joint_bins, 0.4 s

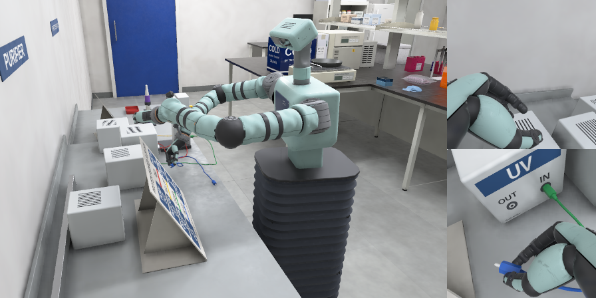R joints 63 53 -71 99 -130 50 -71, 526 -79 935, -2 83 -55, 71 -38 -59, 3, tips 13 28 104, 13 49 105, 5 38 54. L joints 85 41 -70 84 -139 35 -79, 631 -43 1146, 13 -84 -53, -99 -13 -5, 16, tips 13 -20 104, 13 -59 105, 6 -37 62. Torso joints 297. Base. Camera 490 1293 1582, -12 -91 -39, -99 13 1

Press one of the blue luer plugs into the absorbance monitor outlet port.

131 121 131 126 110 160 179 0 128 128 128 128 128 128 128 128 128 134 107 120 103 128 133 124 49 128 128 128 128 128 128 128 128 128 128 128 128 128
